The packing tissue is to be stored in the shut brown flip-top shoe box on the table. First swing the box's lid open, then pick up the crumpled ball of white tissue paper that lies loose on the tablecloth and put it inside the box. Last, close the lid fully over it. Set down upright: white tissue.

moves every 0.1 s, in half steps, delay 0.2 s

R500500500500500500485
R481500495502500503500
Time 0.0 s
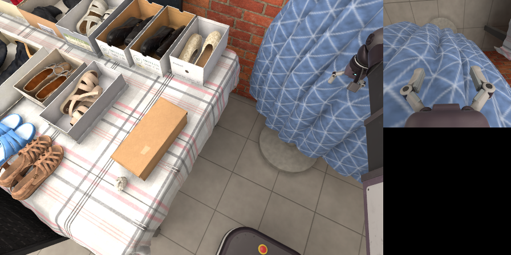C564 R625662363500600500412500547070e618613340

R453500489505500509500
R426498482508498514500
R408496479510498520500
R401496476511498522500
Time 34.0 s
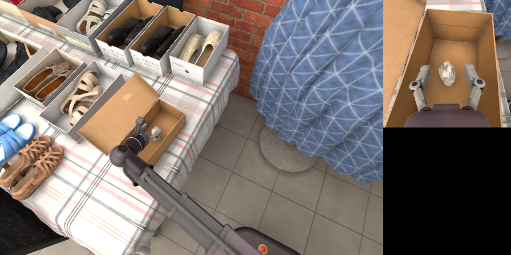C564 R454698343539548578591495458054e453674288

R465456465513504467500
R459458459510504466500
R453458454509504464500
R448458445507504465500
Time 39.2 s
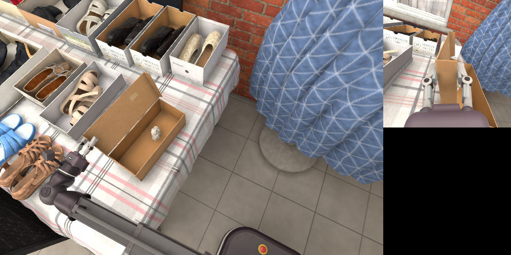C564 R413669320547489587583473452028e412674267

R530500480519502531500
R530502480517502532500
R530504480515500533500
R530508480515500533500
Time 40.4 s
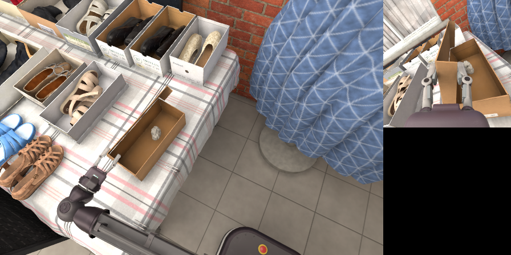C564 R431675308549501587575551458028e430674255

R517524490499486533500
R514524492498484532500
R510520494498486527500
R506514494497488518500
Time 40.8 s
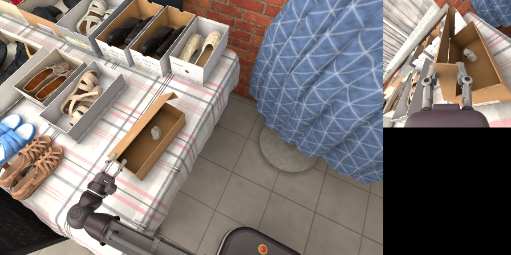C564 R435680305538511592563569465028e438674251

R503508498498492508500
R500502500499498503500
hold
R500500500
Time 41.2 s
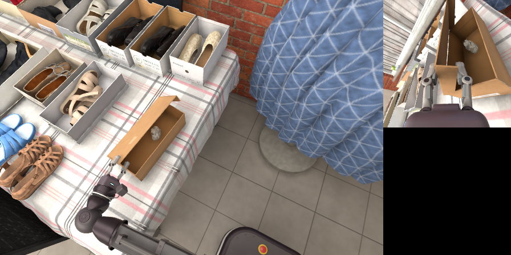C564 R436682305532515594559574468028e442674249

R502500499500500500532
hold
hold
hold
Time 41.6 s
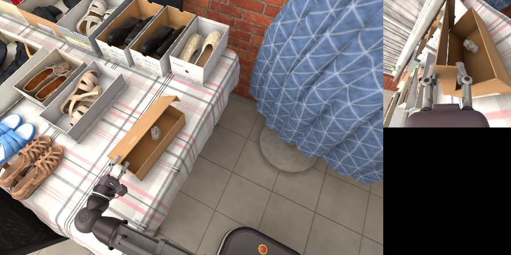C564 R436682304532515594559574468032e442674249

hold
hold
R503498501
R513488494507508496500
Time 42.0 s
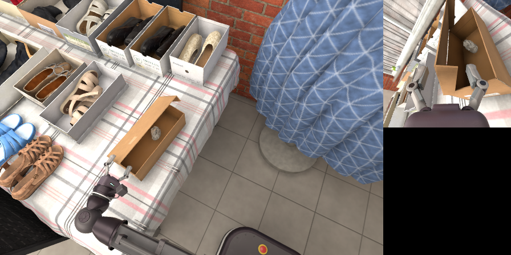C564 R436682304532515594559574468060e442674249

R525474487514516492500
R531464479519522489500
R535460477520524490500
R529468487521512499500
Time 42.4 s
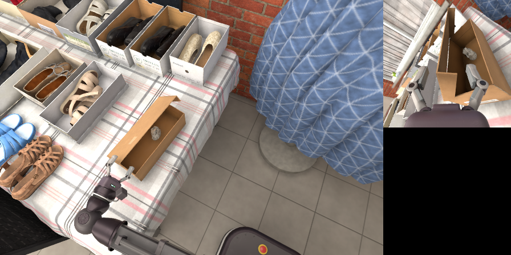C564 R441676301544503590559574468060e442674248

R522478501520496509500
R516486511518484517500
R512490516515476521500
R510490517515474521500
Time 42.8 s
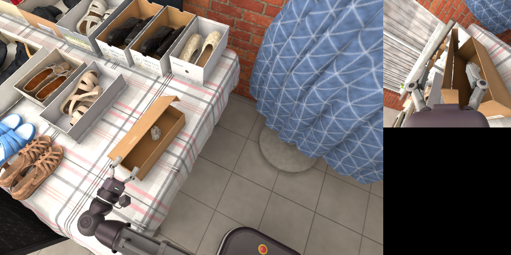C564 R445672301542495591555581479060e447674247

R509488515515472521500
R508486514516472523500
R509484511516472523500
R508482509515472521500
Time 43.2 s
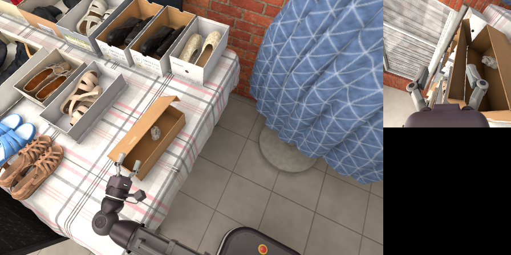C564 R448669305522489597540592501060e458674247

R508482509515474521500
R506480510513474522500
R502478511513472522500
R496478512513472522500
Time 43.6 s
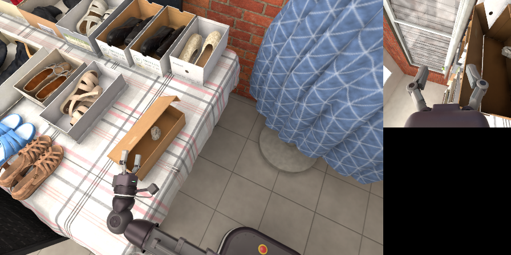C564 R449665306507482598525595516060e467674247

R489478516513472522500
R479480520511470522500
R476488522505472520500
R484514519491480512500
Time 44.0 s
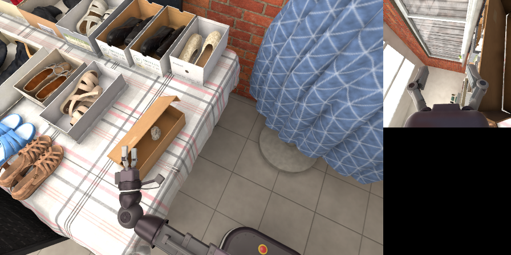C564 R446661310489473596504596528060e473674251

R497540511476490503500
R516554500467496496500
R525562492463500492500
R525566494460500492500
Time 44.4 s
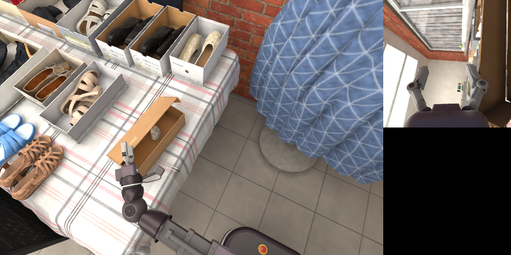C564 R445667312481485597497599514060e475674252

R518564499461500493500
R511554503468500494500
R505542504476500496500
R500532504482500497500
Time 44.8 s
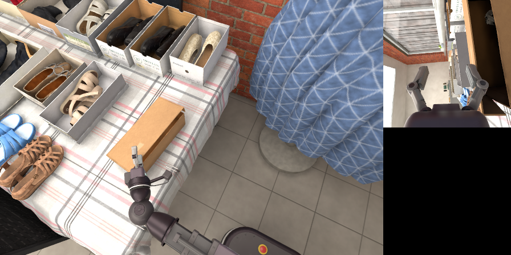C564 R450680311481513597502599488060e479674251

R500528504485502498500
R500524504486500497500
R499522503486500497500
R501514502
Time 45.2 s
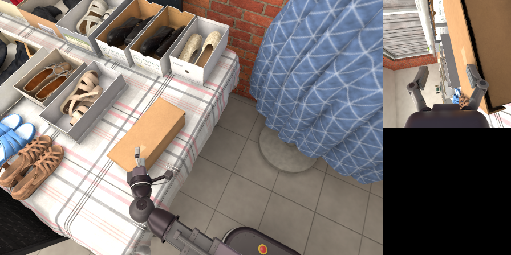C564 R450686312482525595505597475060e479674253

hold
hold
R500500500
R500498500
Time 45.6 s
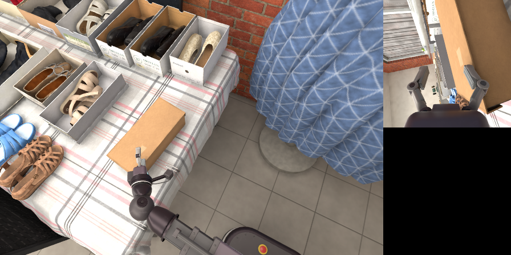C564 R450688313482529594505596472059e479674253

R503488498508500502500
R507474496516500504500
R514460489524500504500
R524452481528500504500
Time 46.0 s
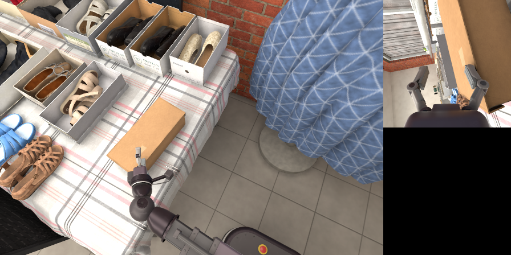C564 R450685312482523596504597477060e480674252

R532448471531500505500
R539450467529500506500
R538460470524500504500
R532470476518500503500
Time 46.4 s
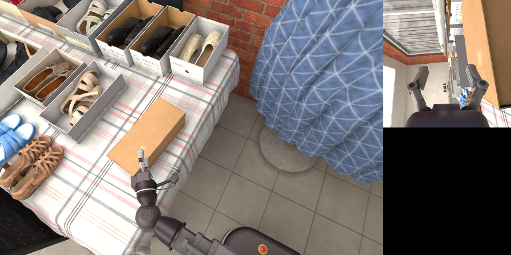C564 R458674306482500598500600500060e487674246

R518482487
R507494496
hold
hold
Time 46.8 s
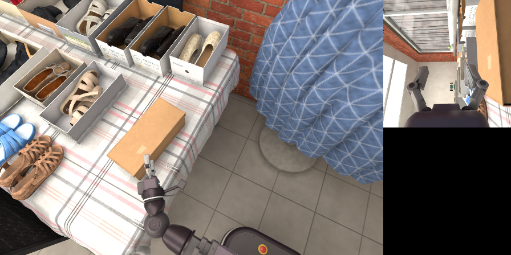C564 R461671303482494598499600506060e491674243

hold
hold
hold
hold
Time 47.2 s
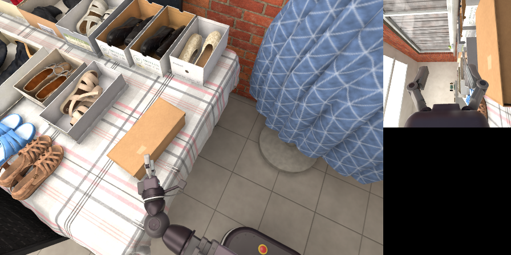C564 R461671303482494598499600506060e491674243

hold
hold
hold
hold
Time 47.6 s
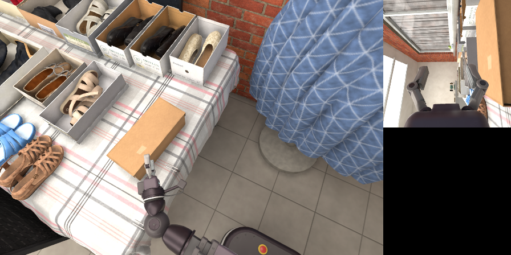C564 R461671303482494598499600506060e491674243

done
